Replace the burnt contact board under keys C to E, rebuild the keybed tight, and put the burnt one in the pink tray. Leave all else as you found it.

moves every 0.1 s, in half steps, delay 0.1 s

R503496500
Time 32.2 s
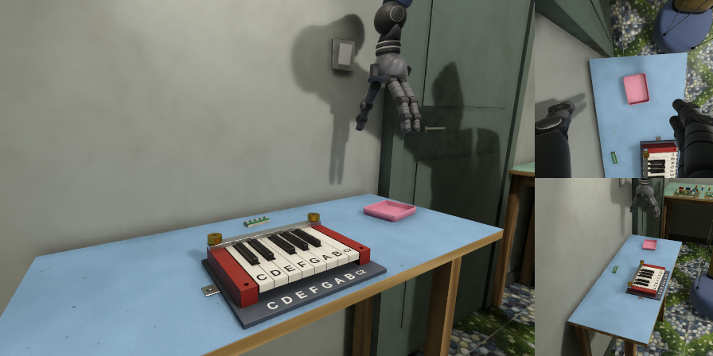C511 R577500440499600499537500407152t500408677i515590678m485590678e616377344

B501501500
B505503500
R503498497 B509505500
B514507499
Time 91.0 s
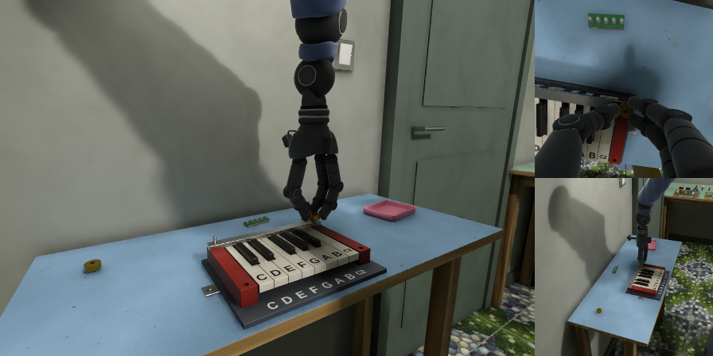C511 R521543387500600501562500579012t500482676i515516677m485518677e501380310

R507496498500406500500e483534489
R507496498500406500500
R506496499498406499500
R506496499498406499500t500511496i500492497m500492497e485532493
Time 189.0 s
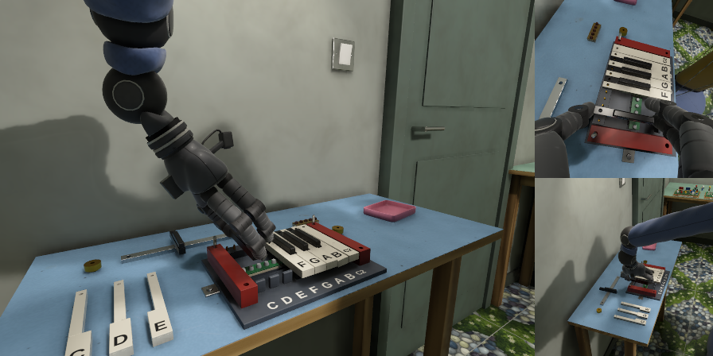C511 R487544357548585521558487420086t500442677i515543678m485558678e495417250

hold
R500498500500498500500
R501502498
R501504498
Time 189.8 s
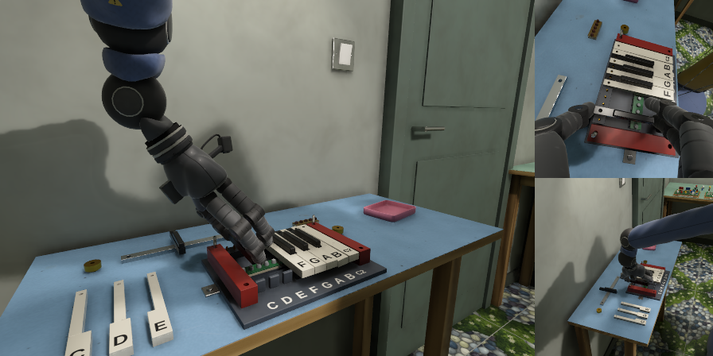C511 R487547357548585522559487420086t500442677i515543678m485558678e494419251

R503506497
R501506498
R503502500
hold
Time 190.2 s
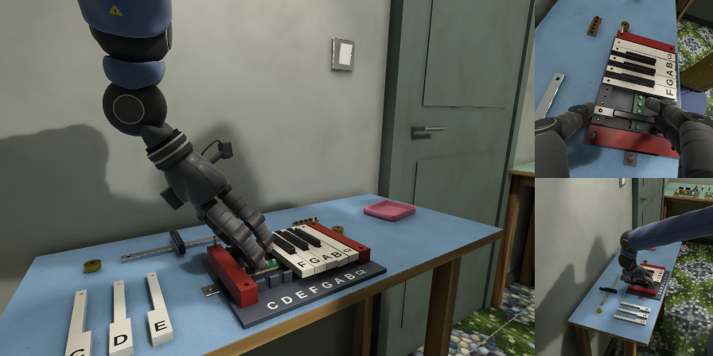C511 R487549357548585522559487420086t500442677i515543678m485558678e494421251

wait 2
Rt500504500m500494500
R501496498t500501500m500500501
Rt500498500i500502500m500502500
Rt500497500i500503500m500502500
R503496500t500496500i500505500m500503500
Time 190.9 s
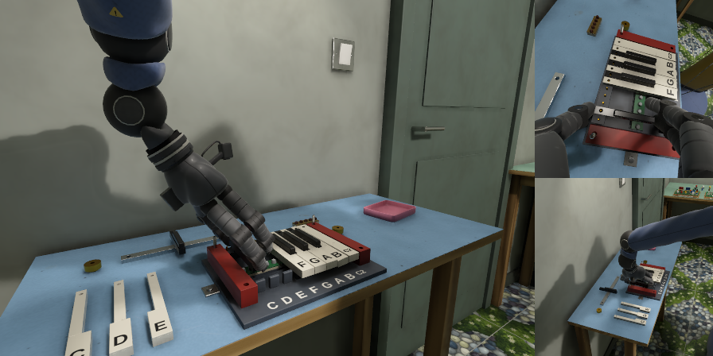C511 R487549357548585522559487420090t500440677i515545678m485560678e494421251

Rt500492500i500513500m500507500
Ri500518500m500506500
Rt500497500m500502500
hold
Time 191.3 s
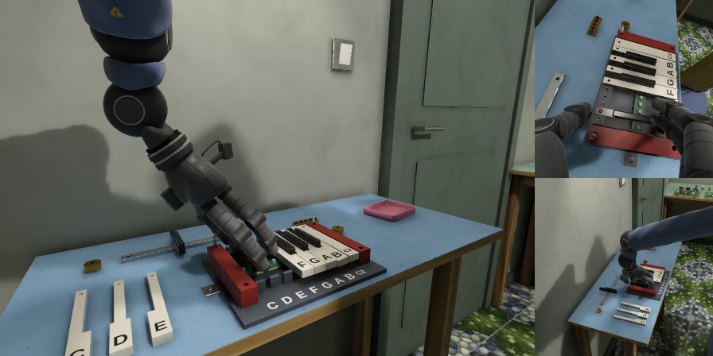C511 R487548357548585522559487420107t500433677i515560678m485566678e494421251

R503494500i500504500
R503484500m500499500
R501472498
R501454498
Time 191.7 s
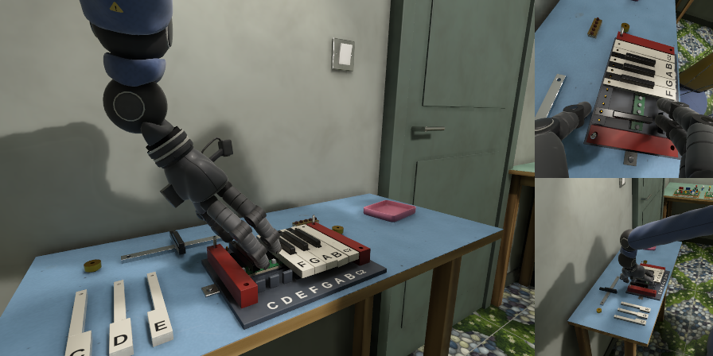C511 R487545357548585522559487420107t500435677i515564678m485565678e495419250

R496446502
R480456512
R461476525
R439490540500502500500
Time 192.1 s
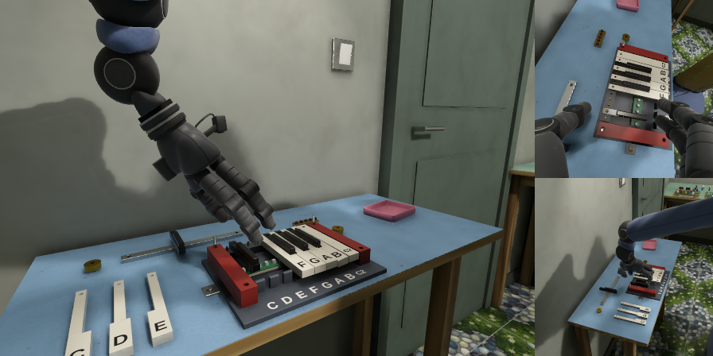C511 R480537361548585522559487420107t500435677i515564678m485565678e494414254

R420496551e476496599
R409498558500502500500
R409496558
R420498551
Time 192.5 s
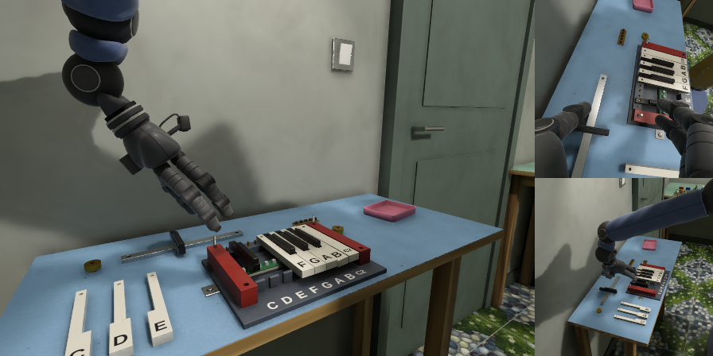C511 R459537374549584521557486419107t500435677i515564678m485565678e490413276

R437502539
R460516524502500501500
R480530512
R493534505
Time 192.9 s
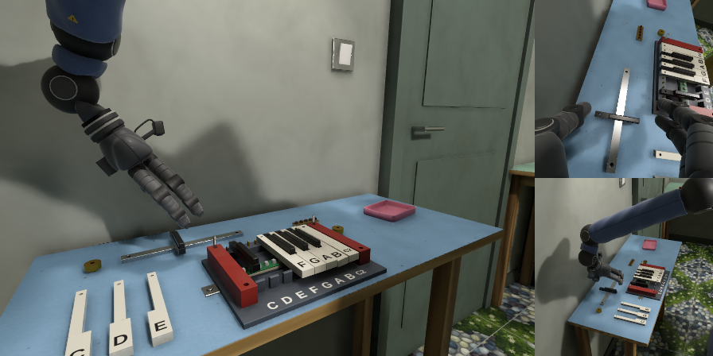C511 R451541378550584521557487419107t500435677i515564678m485565678e488417290

R500526500
R504514498
hold
hold
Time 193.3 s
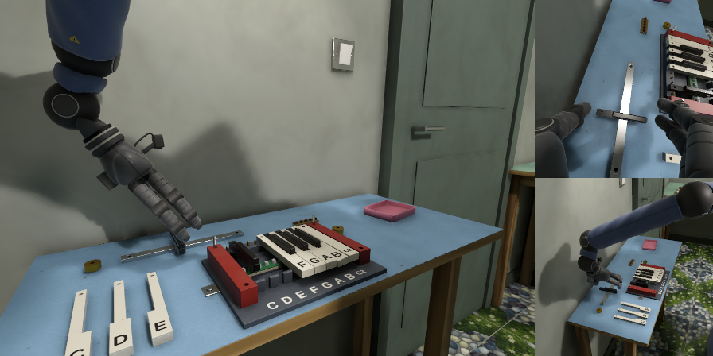C511 R451545379549585521557487419107t500435677i515564678m485565678e487420290

hold
R503506500
R503516500
R503524500
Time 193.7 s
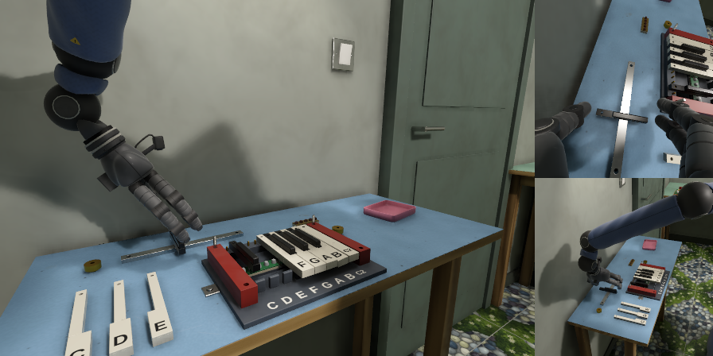C511 R451547379549585521557487419107t500435677i515564678m485565678e487421290

R504526498t500504500i500496500m500496500
R504520498t500512500i500488500m500489500
R501510498m500489500
R501502498i500488500m500488500
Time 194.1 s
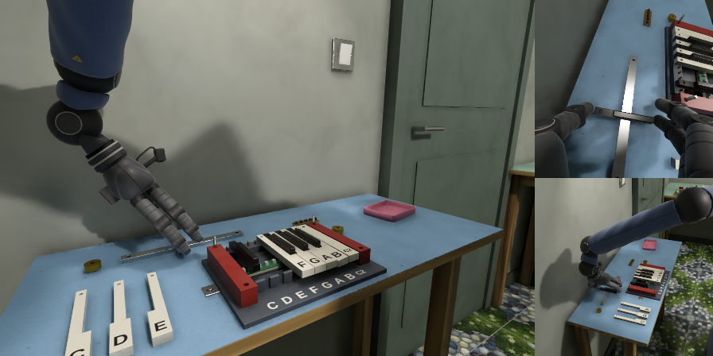C511 R451552379549584521557487419093t500442677i515555678m485559678e487424291

Rt500494500i500488500m500501500
Rt500496500i500500499m500499500
Rt500501500i500501500m500497500
Rt500509500i500497500m500490500
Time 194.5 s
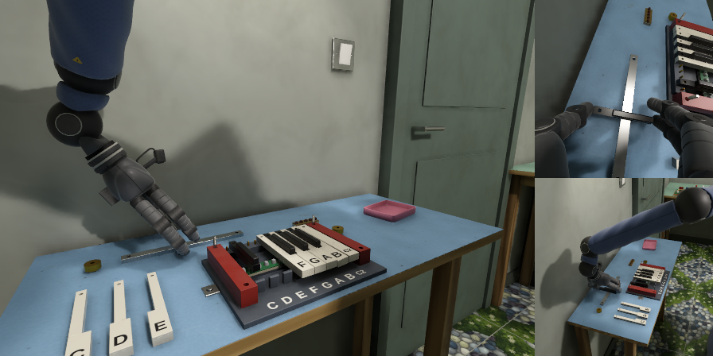C511 R451553379549585521557487419092t500439677i515550678m485558678e487424291

Rt500510500
R504496498i500494500m500490500
R504488498t500509500i500496500m500489500
R503476500
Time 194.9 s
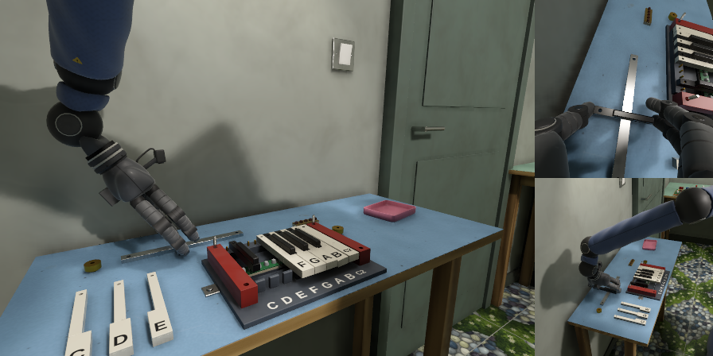C511 R451552379549585521557487419087t500442677i515544678m485557678e487424291

R501456498
R503440497m500488500
R507438498498500499500
R512448494
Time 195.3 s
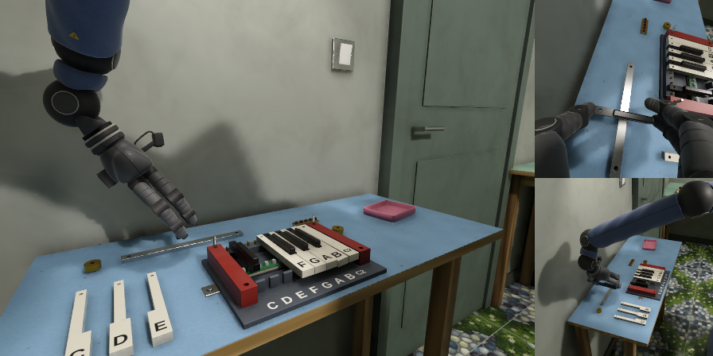C511 R451541379549585521557487419086t500442677i515543678m485558678e488416290

R529466487
R550480476
R579490464
R598494453
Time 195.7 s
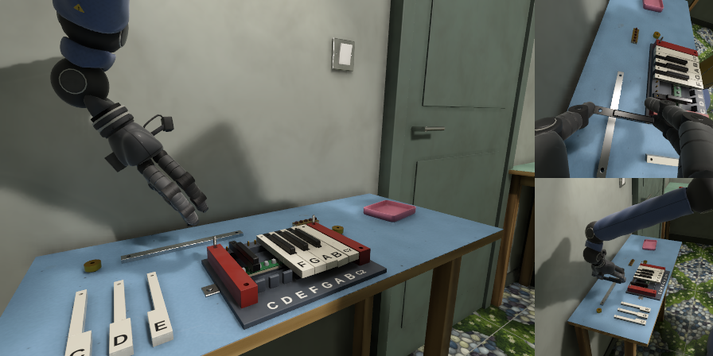C511 R462537374549585521557487419086t500442677i515543678m485558678e490413277

R609494449
R610496450500500500500
R601498456
R582500463
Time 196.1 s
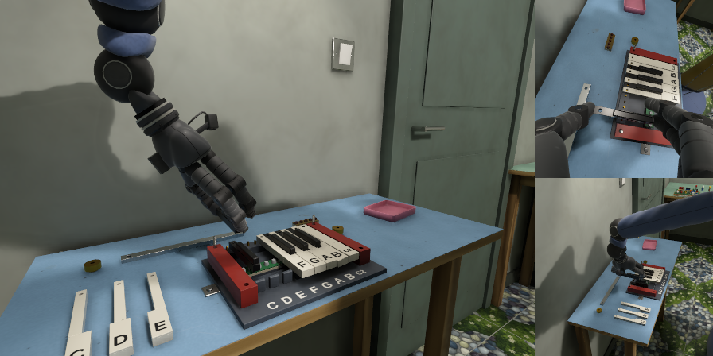C511 R487537363548585521558487419086t500442677i515543678m485558678e494413256

R556516476
R533530485
R516534493501498498500
R505526497
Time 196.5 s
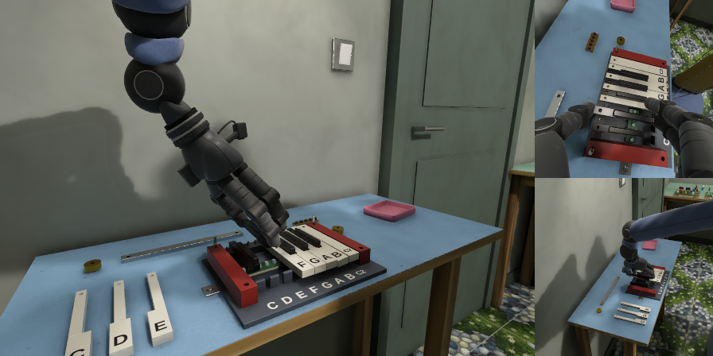C511 R493543360549585522558487420086t500442677i515543678m485558678e495418250

R503514497500500500500
R503502500
hold
hold
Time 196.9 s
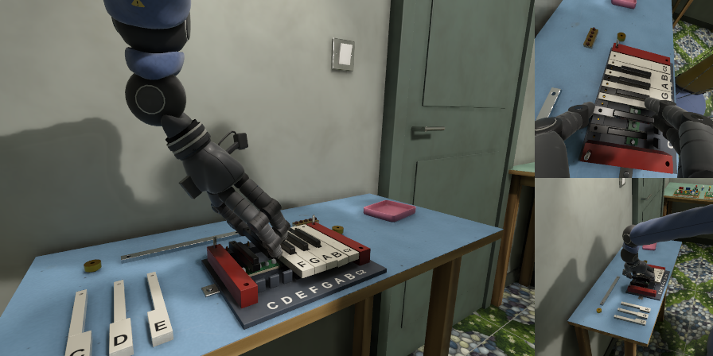C511 R493545360549585521558487420086t500442677i515543678m485558678e494420250

hold
R502496501
hold
R502500501
R503504500
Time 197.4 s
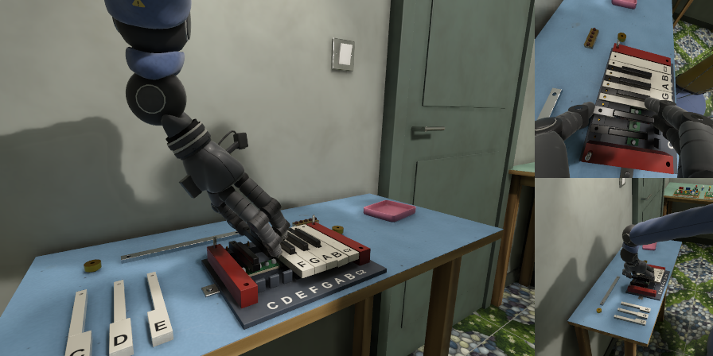C511 R493545361549585521558487420086t500442677i515543678m485558678e494420250

R503506500
R501506498
R503506497
R504506498
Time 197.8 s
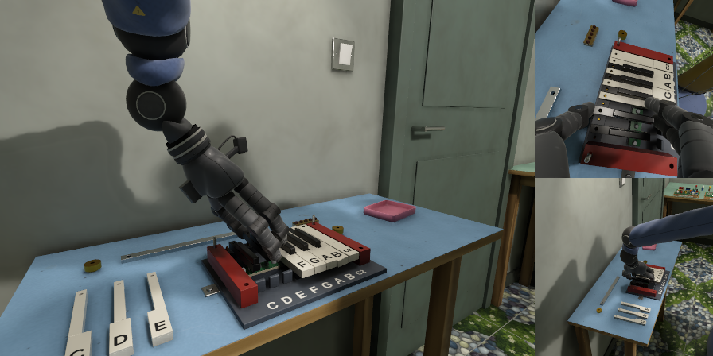C511 R493547360549585521558487420086t500442677i515543678m485558678e494421251

R503506500
R503504500
hold
R503498500
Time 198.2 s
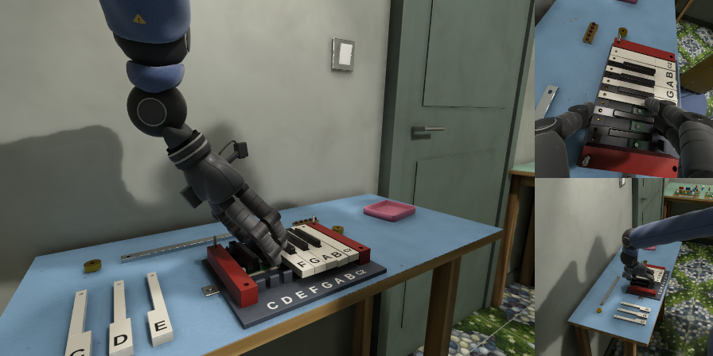C511 R493549361549585521558487420086t500442677i515543678m485558678e494422251

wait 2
Rt500506500m500491500
R503494500t500502500m500497500
Rt500499500i500501500m500501500
Rt500498500i500503500m500502500
Rt500496500i500504500m500503500
Rt500496500i500505500m500504500
